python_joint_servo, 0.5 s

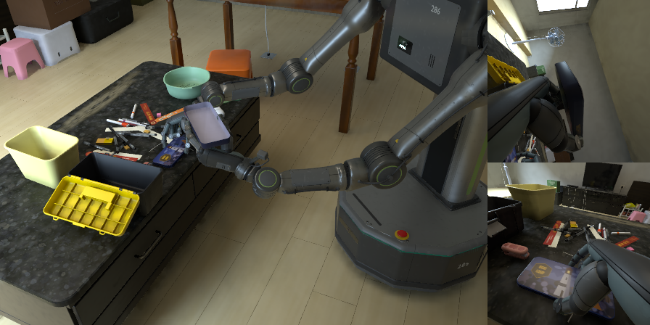R joints 32 20 61 7 -50 57, 827 -395 18, 32 32 -89, 72 -69 0, 53, tips 18 7 148, 18 102 149, 7 54 74, -12 51 67, -26 49 60. L joints 37 -5 57 122 -41 -7, 784 -59 308, 0 -88 47, -100 0 0, 52, tips 17 -9 148, 17 -102 149, 8 -54 74, -12 -51 67, -26 -50 60. Torso joints 450. Camera 1029 1007 978, -25 -76 -60, -94 34 -3
right.servo_j([0.559, 0.344, 1.067, 0.130, -0.868, 0.993])
right.gripper.move(0.053)
right.move_thumb(0.018, 0.007, 0.148)
right.move_index(0.018, 0.102, 0.149)
right.move_middle(0.007, 0.054, 0.074)
right.move_ring(-0.012, 0.051, 0.067)
right.move_little(-0.026, 0.049, 0.060)
left.servo_j([0.652, -0.083, 0.991, 2.126, -0.714, -0.120])
left.gripper.move(0.052)
left.move_thumb(0.017, -0.009, 0.148)
left.move_index(0.017, -0.102, 0.149)
left.move_middle(0.008, -0.054, 0.074)
left.move_ring(-0.012, -0.051, 0.067)
left.move_little(-0.026, -0.050, 0.060)
torso.move(0.450)

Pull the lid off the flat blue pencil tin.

right.servo_j([0.559, 0.343, 1.067, 0.128, -0.869, 0.994])
right.gripper.move(0.077)
right.move_thumb(0.018, -0.011, 0.148)
right.move_index(0.018, 0.121, 0.149)
right.move_middle(0.007, 0.051, 0.088)
right.move_ring(-0.012, 0.048, 0.076)
right.move_little(-0.025, 0.047, 0.068)
left.servo_j([0.652, -0.083, 0.991, 2.125, -0.714, -0.119])
left.gripper.move(0.037)
left.move_thumb(0.019, -0.040, 0.144)
left.move_index(0.020, -0.069, 0.144)
left.move_middle(0.007, -0.053, 0.075)
left.move_ring(-0.013, -0.052, 0.066)
